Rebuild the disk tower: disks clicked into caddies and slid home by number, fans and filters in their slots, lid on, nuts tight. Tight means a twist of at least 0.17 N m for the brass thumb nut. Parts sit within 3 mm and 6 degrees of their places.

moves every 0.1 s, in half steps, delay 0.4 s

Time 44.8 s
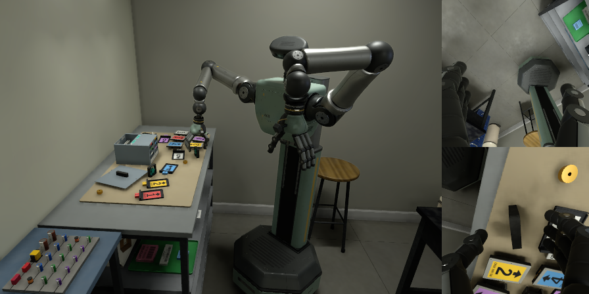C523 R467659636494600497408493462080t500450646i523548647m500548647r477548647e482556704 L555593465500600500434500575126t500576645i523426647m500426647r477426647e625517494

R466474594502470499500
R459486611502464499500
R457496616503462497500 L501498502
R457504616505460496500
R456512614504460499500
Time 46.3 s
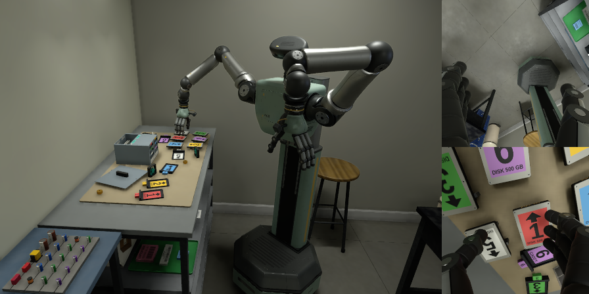C523 R440656705499600499462499407080t500450645i523548647m500548647r477548647e501536708 L555593466500600500434500575126t500576645i523426647m500426647r477426647e625517494

hold
hold
hold
hold
R501512497
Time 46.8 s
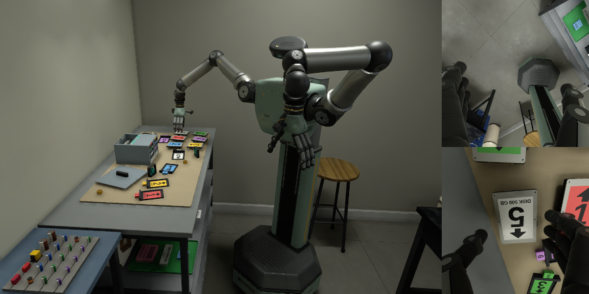C523 R433660722501600499483500401080t500450645i523548647m500548647r477548647e494541706 L555593466500600500434500575126t500576645i523426647m500426647r477426647e625517494

R501526496
R501530497
R502526499
R504516499
R504504499
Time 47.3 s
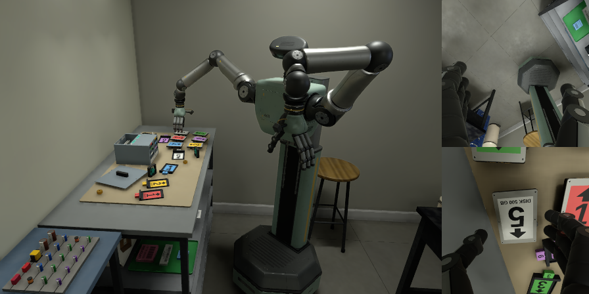C523 R432661722500600500483500401080t500450645i523548647m500548647r477548647e494542707 L555593466500600500434500575126t500576645i523426647m500426647r477426647e625517494

R504498499500500500500
hold
hold
hold
Rt500504500i500497500m500497500r500497500
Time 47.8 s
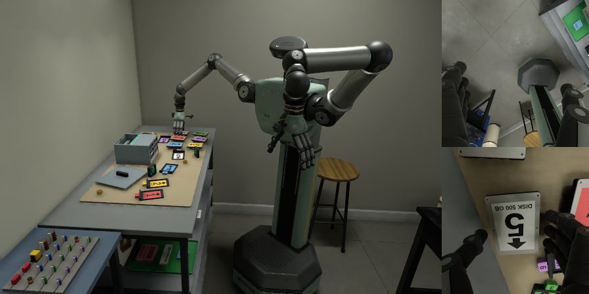C523 R432667722501600500483500401080t500450645i523548647m500548647r477548647e492546707 L555593466500600500434500575126t500576645i523426647m500426647r477426647e625517494

Rt500508500i500494500m500494500r500494500
Rt500511500i500490500m500490500r500490500
Rt500510500i500489500m500489500r500489500
Ri500489500m500489500r500489500
Rt500498500i500500499m500500499r500500499
Rt500506499i500499500m500499500r500499500
Rt500514497i500497499m500497499r500497499
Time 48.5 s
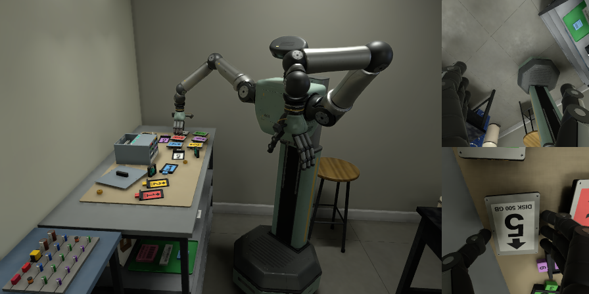C523 R432667722501600500483500401067t500457646i523542647m500542647r477542647e492546707 L555593466500600500434500575126t500576645i523426647m500426647r477426647e625517494

Rt500519496i500493499m500493499r500493499
Rt500517497i500492499m500492499r500492499
R502482499500498500500t500517497i500489499m500489499r500489499
R502458499500492500500
R505446475498474501500
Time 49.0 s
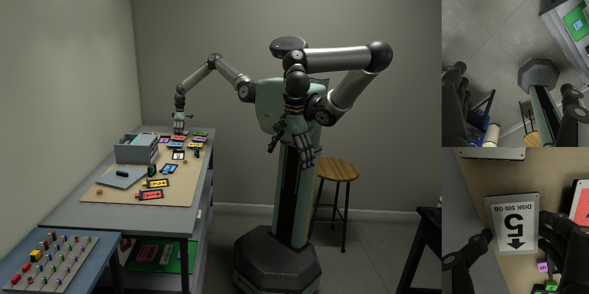C523 R432667722501600500483500401062t500460645i523539647m500539647r477539647e492546707 L555593466500600500434500575126t500576645i523426647m500426647r477426647e625517494

R508454432496450499500
R511470400497438497500
R511486386497436497500
R511496379495436497500
R513498381494438500500
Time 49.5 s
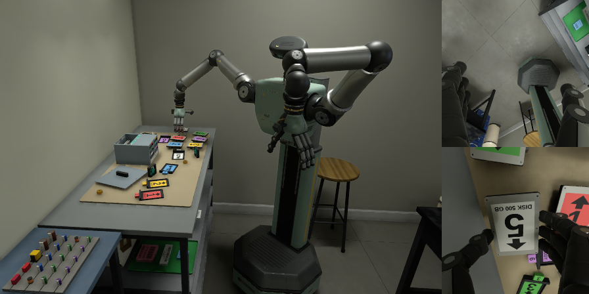C523 R433659718501600499497499400061t500460645i523539647m500539647r477539647e494541706 L555593466500600500434500575126t500576645i523426647m500426647r477426647e625517494

R513496381494440500500e478484469
R513496379494440500500e473488467
R513498379494440500500e471496467
R513498379494438500500e468500466
R513498381492440500500e467500460
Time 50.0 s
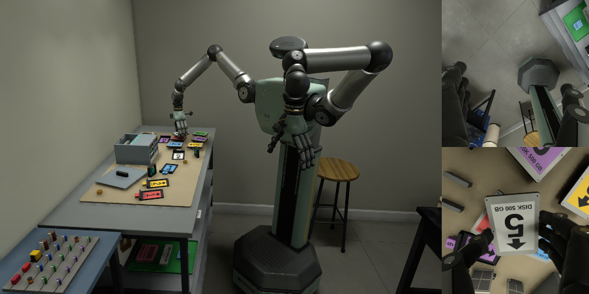C523 R436657686504600496555495416061t500460645i523539647m500539647r477539647e492533699 L555593466500600500434500575126t500576645i523426647m500426647r477426647e625517494

R513500381492440502500
R513502379492438502500
R511506381492440502500
R510512398492448502500
R509514422492460500500
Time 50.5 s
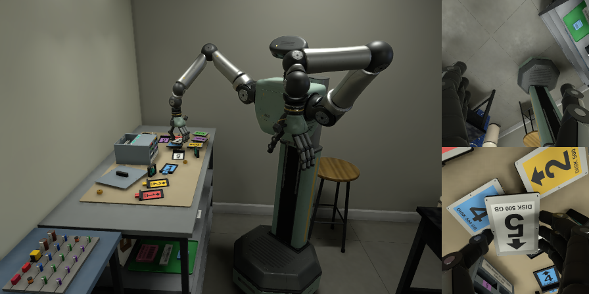C523 R439657653507600493591491460061t500460645i523539647m500539647r477539647e483531689 L555593466500600500434500575126t500576645i523426647m500426647r477426647e625517494

R508512451494474500500
R505504482
hold
hold
hold
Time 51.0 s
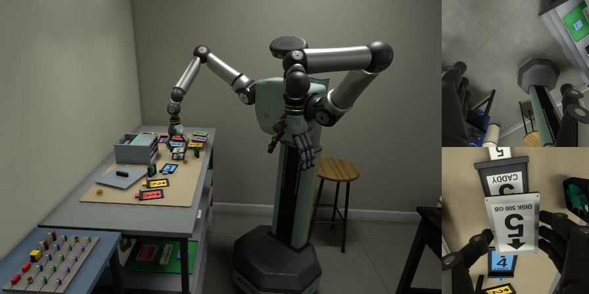C523 R442660626510599491599491508061t500460645i523539647m500539647r477539647e473533674 L555593465500600500434500575126t500576645i523426647m500426647r477426647e625517494

hold
hold
R500498500
hold
R501496502
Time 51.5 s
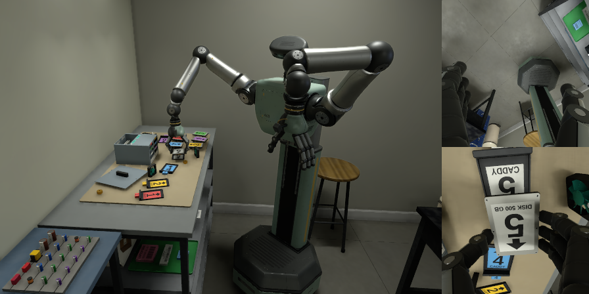C523 R442660625510599490599491510061t500460645i523539647m500539647r477539647e472534673 L555593466500600500434500575126t500576645i523426647m500426647r477426647e625517494

hold
hold
R499504517
R496512535
R498516540e500506508
R500518540e499504504
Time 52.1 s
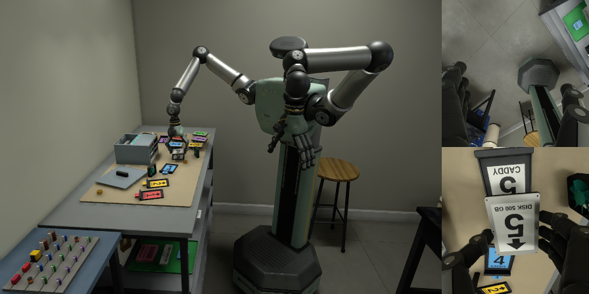C523 R442660625510599490599491510061t500460645i523539647m500539647r477539647e472534673 L555593466500600500434500575126t500576645i523426647m500426647r477426647e625517494

R500522527e492514502
R502524512e487520500
R502516506e491514497
R499506504e495508497
R497500505e497502497
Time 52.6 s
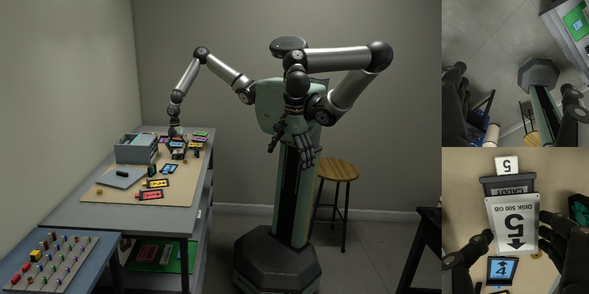C523 R441664633510599490599491510061t500460645i523539647m500539647r477539647e473535675 L555593466500600500434500575126t500576645i523426647m500426647r477426647e625517494

R495498504501500502500e497502497
R499498503500500508500e502502506
R503500503500500515500e507500515
R505500503500500513500
hold
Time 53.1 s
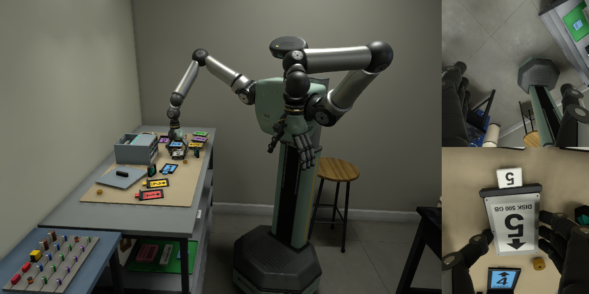C523 R440668635510599490599491510061t500460645i523539647m500539647r477539647e471537676 L555593465500600500434500575126t500576645i523426647m500426647r477426647e625517494

hold
hold
R503498501t500508499i500495499m500495499r500495499
R505498503t500499500i500499500m500499500r500499500
R505498503i500501500m500501500r500501500
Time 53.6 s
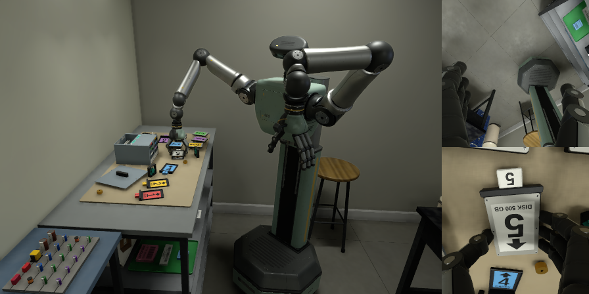C523 R440669636502600490600499510061t500460645i523539647m500539647r477539647e472537678 L555593466500600500434500575126t500576645i523426647m500426647r477426647e625517494

hold
Rt500501500i500502500m500502500r500502500
R502496499503500501500t500499500i500502500m500502500r500502500
R502486499511500501500t500495500i500505500m500505500r500505500
R503476497517500501500t500492500i500508500m500508500r500508500
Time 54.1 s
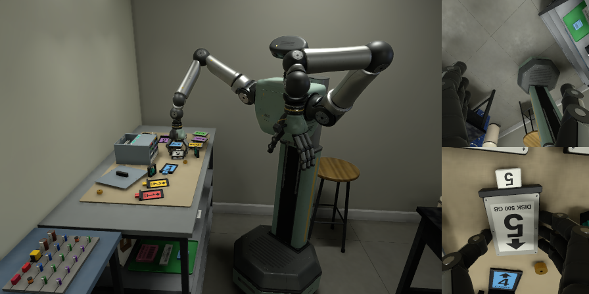C523 R440669636502600490600499510063t500458645i523539647m500539647r477539647e473537678 L555593466500600500434500575126t500576645i523426647m500426647r477426647e625517494

R503482497513500502500t500490500i500509500m500509500r500509500
Rt500493500
hold
Rr500501500
hold
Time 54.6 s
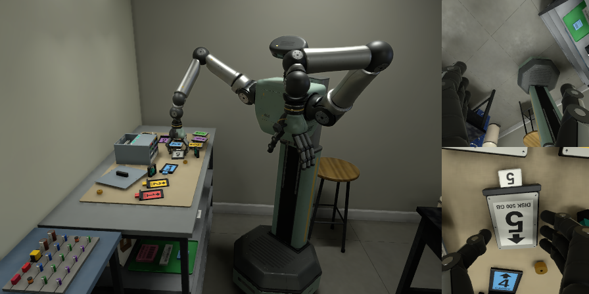C523 R440666636501600497600499510071t500455645i523544647m500544647r477544647e472535674 L555593466500600500434500575126t500576645i523426647m500426647r477426647e625517494

hold
R502500499t500505500i500497500m500497500r500497500
R501502502t500509500i500493500m500493500r500493500
Rt500512500i500490500m500490500r500490500
Ri500488500m500488500r500489500
